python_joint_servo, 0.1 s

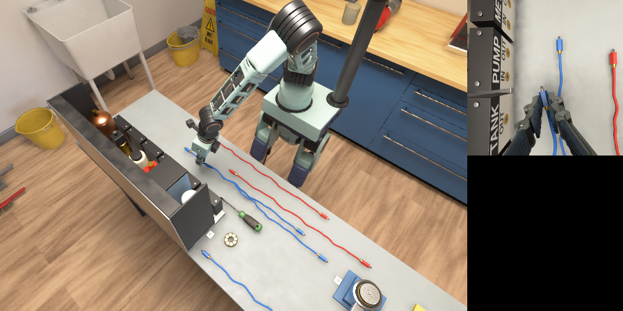R joints -24 35 -40 124 23 23 45, 437 -143 83, 7 -25 -97, -97 -25 -1, 13. Torso joints 431. Base. Camera 791 365 976, -42 -39 -82, -66 75 -2
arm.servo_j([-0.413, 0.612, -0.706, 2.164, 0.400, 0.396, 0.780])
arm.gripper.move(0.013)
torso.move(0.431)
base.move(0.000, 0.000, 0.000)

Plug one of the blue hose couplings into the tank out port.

arm.servo_j([-0.379, 0.487, -0.695, 2.211, 0.296, 0.390, 0.610])
arm.gripper.move(0.000)
